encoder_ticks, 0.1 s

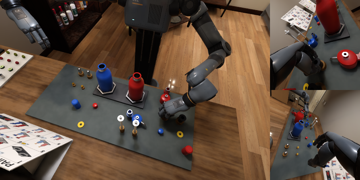R joints 32 81 -1 97 111 -90 -35, 532 -381 307, 0 0 -100, 51 86 0, 54, tips 17 11 124, 27 82 125, 6 82 125, -13 41 66. L joints 26 55 -21 102 80 -71 -30, 582 247 74, 0 0 -100, -51 86 0, 29, tips 17 -24 123, 26 -69 125, 6 -68 124, -13 -41 63. Torso joints 720. Base. Camera 910 147 704, -54 -13 -83, -28 96 4
2412,2975,2033,3154,3316,1026,1654,54,17,11,124,27,82,125,6,82,125,-13,41,66,2344,2673,1813,3208,2958,1243,1703,29,17,-24,123,26,-69,125,6,-68,124,-13,-41,63,720,0,0,2048

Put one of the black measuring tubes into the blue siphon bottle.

2412,2975,2033,3154,3316,1026,1654,55,17,11,124,27,83,125,6,82,125,-13,41,66,2344,2673,1813,3208,2958,1243,1704,14,18,-33,121,26,-64,123,6,-63,123,-13,-41,60,720,0,0,2048
